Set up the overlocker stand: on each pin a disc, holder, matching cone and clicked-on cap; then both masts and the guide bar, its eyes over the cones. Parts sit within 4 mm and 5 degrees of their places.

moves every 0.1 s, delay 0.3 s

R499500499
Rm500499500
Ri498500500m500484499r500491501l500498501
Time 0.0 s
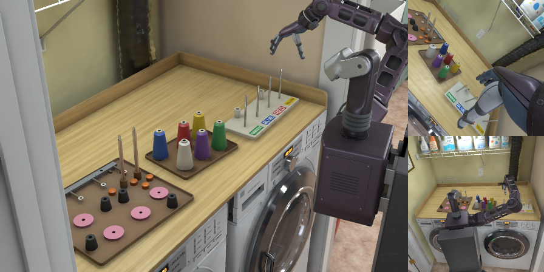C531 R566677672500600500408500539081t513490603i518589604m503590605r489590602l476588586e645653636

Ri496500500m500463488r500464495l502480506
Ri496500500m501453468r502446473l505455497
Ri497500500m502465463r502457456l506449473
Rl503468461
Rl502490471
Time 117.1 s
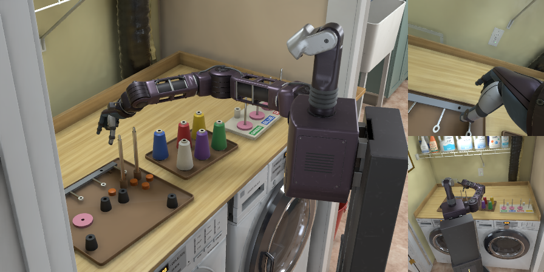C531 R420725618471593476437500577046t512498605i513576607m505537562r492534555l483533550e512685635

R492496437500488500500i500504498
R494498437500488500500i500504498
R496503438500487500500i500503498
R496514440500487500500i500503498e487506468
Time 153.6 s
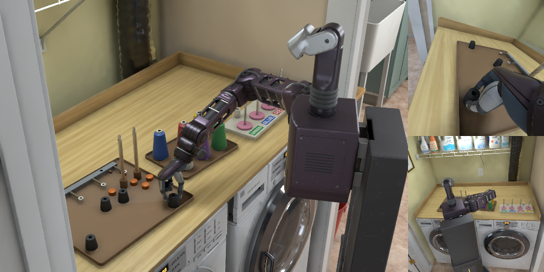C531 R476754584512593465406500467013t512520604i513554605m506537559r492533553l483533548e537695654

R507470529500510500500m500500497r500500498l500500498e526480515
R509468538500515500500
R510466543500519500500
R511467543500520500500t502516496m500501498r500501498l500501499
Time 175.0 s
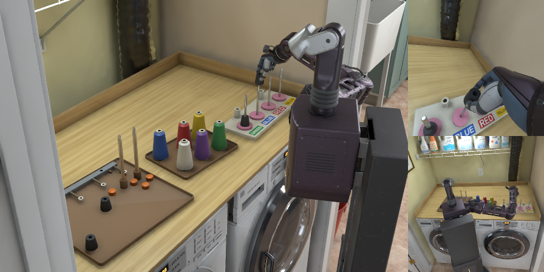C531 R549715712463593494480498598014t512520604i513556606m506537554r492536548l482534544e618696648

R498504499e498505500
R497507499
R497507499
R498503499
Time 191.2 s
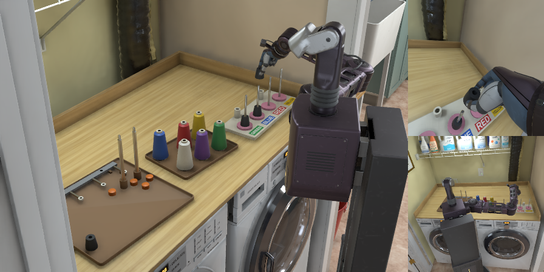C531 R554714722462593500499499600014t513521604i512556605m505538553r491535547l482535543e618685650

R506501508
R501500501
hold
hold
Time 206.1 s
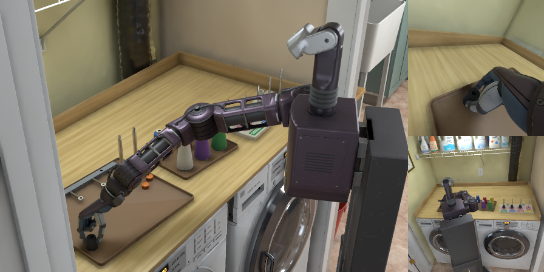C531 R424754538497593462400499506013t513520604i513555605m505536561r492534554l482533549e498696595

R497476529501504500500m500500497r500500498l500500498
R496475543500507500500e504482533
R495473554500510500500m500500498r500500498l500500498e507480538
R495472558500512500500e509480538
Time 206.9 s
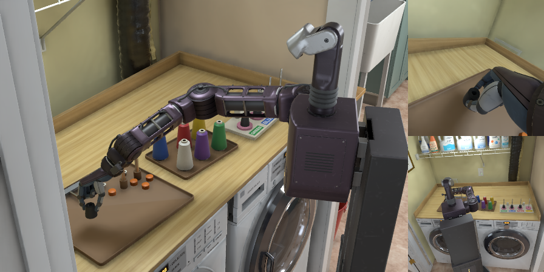C531 R421738561491593463402499521012t513521604i513555605m505536554r492534549l482533544e501684615

R500475558501515500500
R503475558500515500500
R507476559500515500500e516483526
R510477559500515500500r499501499l500501500
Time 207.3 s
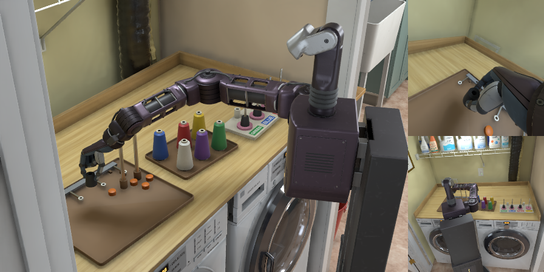C531 R419728583485593466407499538013t513521604i513555605m505538553r492534548l482534543e506679625

R514478559501514500500
R518480557501512499500
R521481557500511500500
R525483556500510500500e529492528
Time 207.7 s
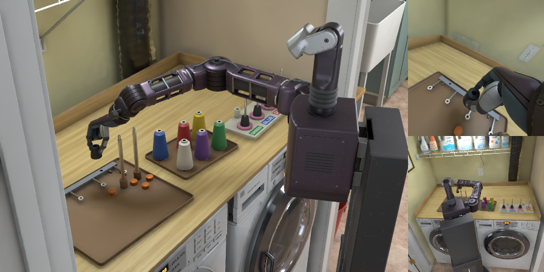C531 R421719606478592469417499555013t513521604i513555605m505538552r492535547l482535543e513674636

R529486555500509500500e533492528
R533488554501509500500
R536490552500510500500
R539491550500511500500
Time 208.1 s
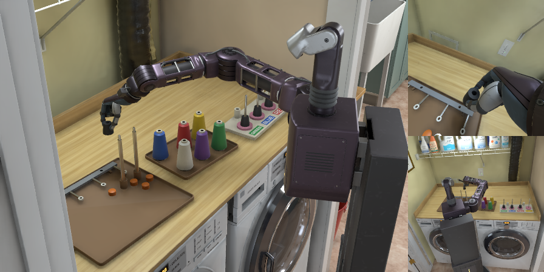C531 R428713628474593472425499567013t513521604i513555605m505538552r491535547l482535543e524671647

R542493547500511499500
R545494545501511499500
R547496543501512500500
R549498542500512500500
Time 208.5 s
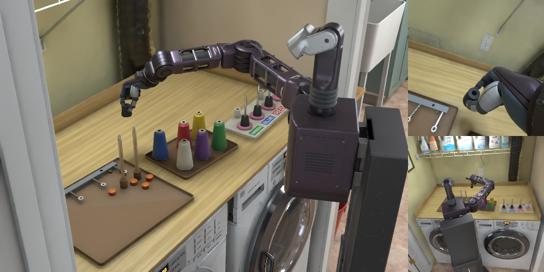C531 R440710646471593475433499575013t513521604i513555605m505538552r491535547l482535543e535671654

R551499540500512500500e547503513
R551500540500511499500
R552500538500511499500
R552501538500511499500
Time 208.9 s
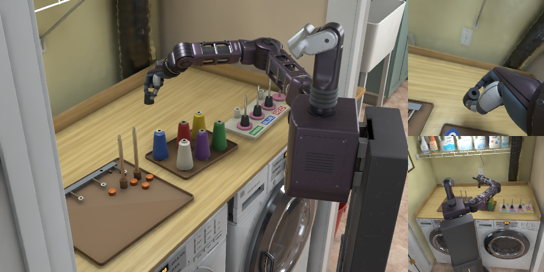C531 R459708665468593481447499585013t513521604i513555605m505538552r491535547l482535543e556673662

R551501538500511500500
R551501538500511500500
R552502538500510500500
R552502537500509500500
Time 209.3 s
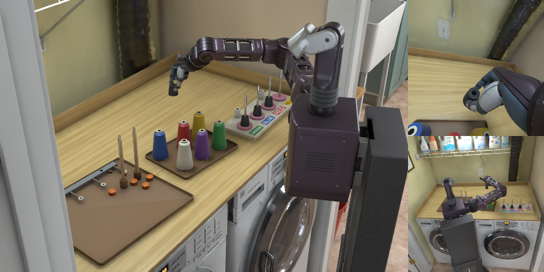C531 R478709681466593486460499592013t513521604i513555605m505538552r491535547l482535543e573676665

R552502537501508500500
R552502537501508499500e534511492
R552502537500509499500e532512491
R552502537500511500500e528512491
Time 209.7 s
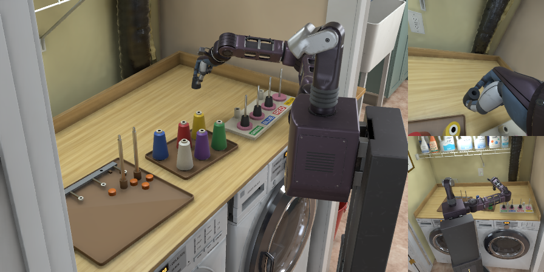C531 R495710694464593489470500596013t513521604i513555605m505538552r491535547l482535543e585678664

R553503536500514500500
R553503536500516500500
R553503535500517499500
R552503535501518499500
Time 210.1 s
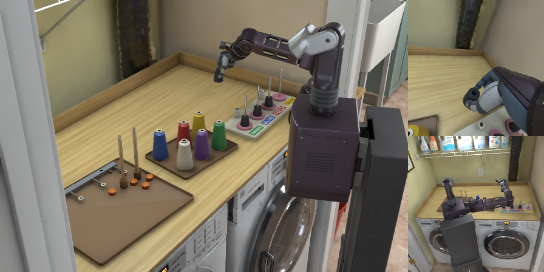C531 R517711710463593494484499599013t513521604i513555605m505538552r491535547l482535543e599683660

R552504535501519499500
R552504534501519500500
R552504534500519500500e505503497
R552504534500518500500e501504499
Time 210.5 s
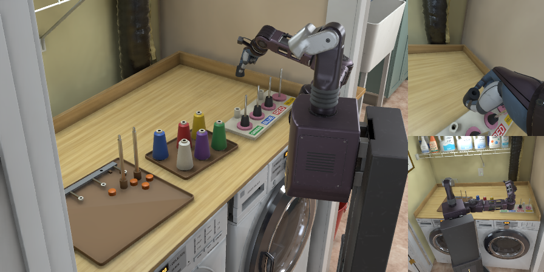C531 R537712724463593503506499600013t513521604i513555605m505538552r491535547l482535543e606684657

R552504534500517499500
R550504532501515499500
R543503527501512499500
R534502521501509500500
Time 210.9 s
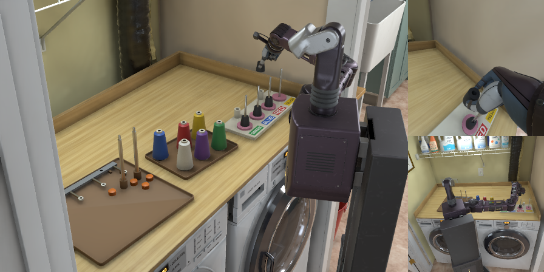C531 R557714738464593511529500596013t513521604i513555605m505538552r491535547l482535543e607685657

R520501513
hold
R501499501
hold
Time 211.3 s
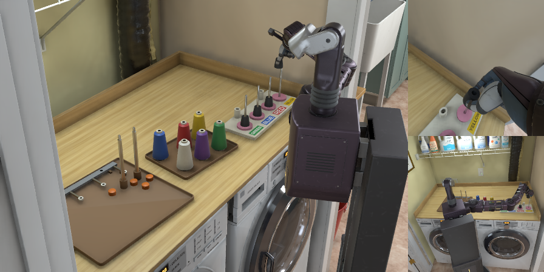C531 R573715748467593516543500590013t513521604i513555605m505538552r491535547l482535543e605684658

R499499498
hold
hold
hold
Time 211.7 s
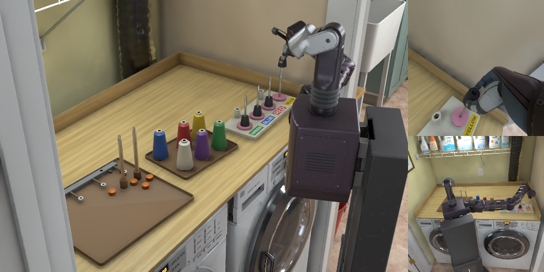C531 R574715750467593517543499590013t513521604i513555605m505538552r491535547l482535543e605684658

hold
R498499499
R497499498
hold
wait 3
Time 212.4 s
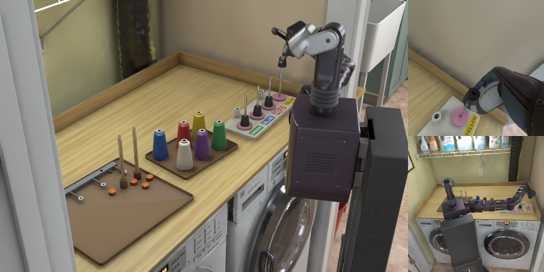C531 R574715749467593517543499590013t513521604i513555605m505538552r491535547l482535543e605684658

hold
R498499499
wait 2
R499503499
R500507500
hold
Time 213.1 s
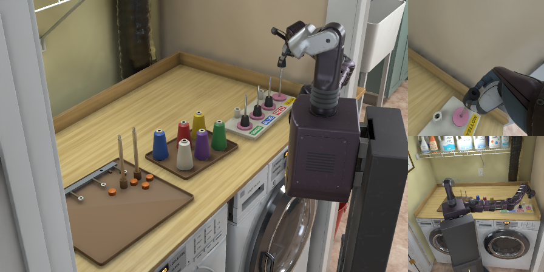C531 R574715749467593517543499590013t513521604i513555605m505538552r491535547l482535543e605684658

hold
hold
R498500498
R498502498
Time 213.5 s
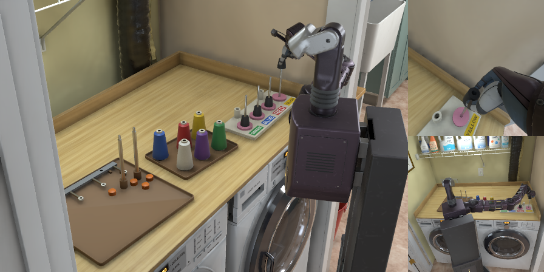C531 R574717750467593517543499590013t513521604i513555605m505538552r491535547l482535543e605684658

R499505498
R499508498
R499512498
R499515498
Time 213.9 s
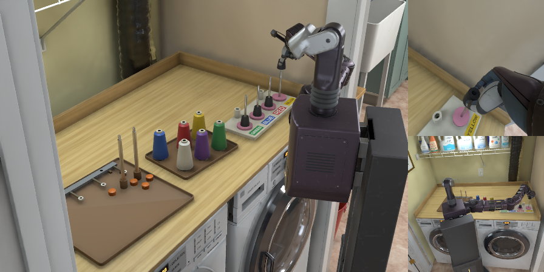C531 R574718750467593517543499590013t513521604i513555605m505538552r491535547l482535543e605685658

R499522498
R499528498
R499533498
R499534498
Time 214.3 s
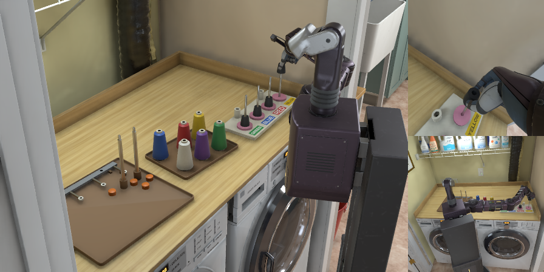C531 R574724750467593517543499590013t513521604i512555605m505538552r491535547l482535543e605686658

R499535498e493509501
R499534498e490510504
R498529498
R499523498
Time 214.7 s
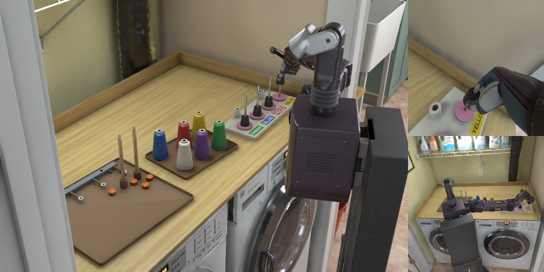C531 R574737750467593517544499590013t513521604i512555605m505538552r491535547l482535543e604688658

R499516498
R499511497
R499506497
hold
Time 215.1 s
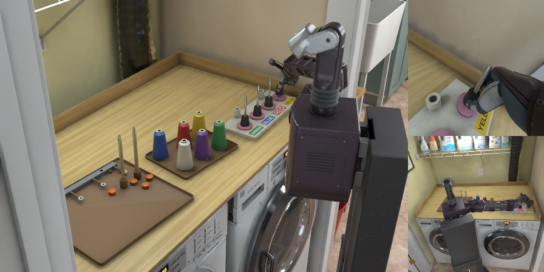C531 R574747750467593517544499590013t513521604i512555605m505538552r491535547l482535543e601690659

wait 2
Rt500507498i501493498
Rt500499500i500499500
Rt500498500i500502500
Rt500496500i500504500
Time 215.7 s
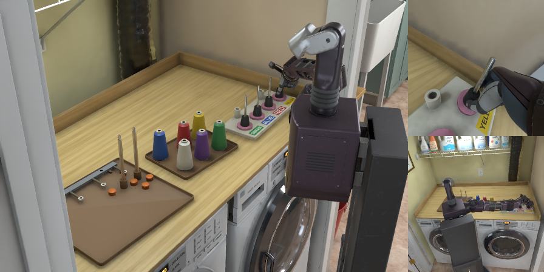C531 R574749750467593517544499590015t513520604i512557605m505538552r491535547l482535543e601691659

Rt500490500i500511500m500499502r500500501l500500501
Rt500484500i500519499m500499505r500498503l500498504
Rt500487500i500514500r500499505l500499503
Rt500493500m500500505r500499503l501498504
Rm500500505l501499503
Rr500500502
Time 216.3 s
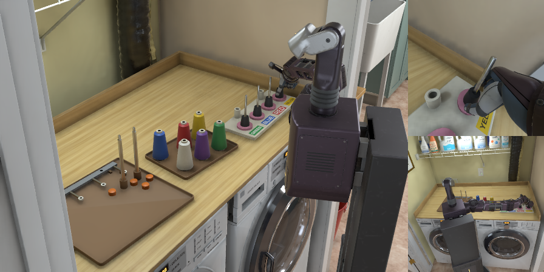C531 R574749750467593517544499590033t513508604i512571605m505537556r491534549l481534545e601691659

R499493498m500500503
R499484498l500500502
R499469498r500500502
R499456498
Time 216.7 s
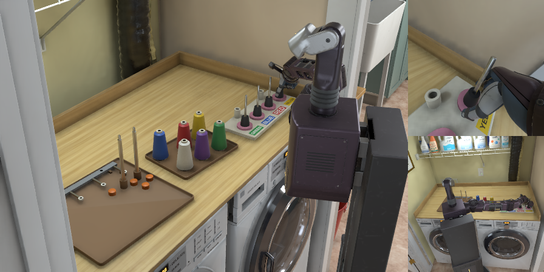C531 R574749750467593517544499590040t513504604i512575605m505537561r491534553l482533548e601691659

R499446498
R499443497500498500500r500500501
R494449491500494500500
R488461482500488500500
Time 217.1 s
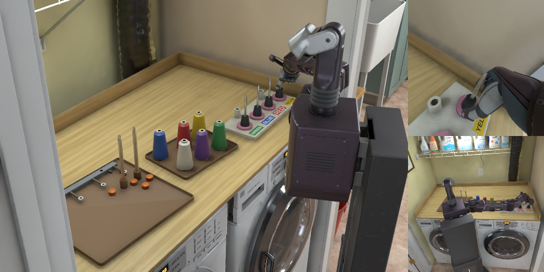C531 R574739750467593517544499590040t513504604i512575605m505537562r491534555l482533550e603688658

R481473471500484501500e518505490
R475482462500481501500
R471488457500480501500
R468490454500479501500
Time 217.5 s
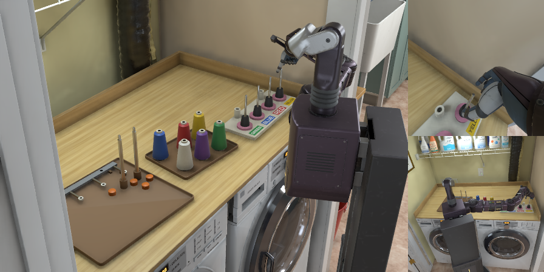C531 R571719746465593514535499594040t513504604i512575605m505537562r491534555l482533550e609686655

R467492452500480501500
R465494451499481501500
R463498451499482501500e507506494
R462501454499481501500e504507496
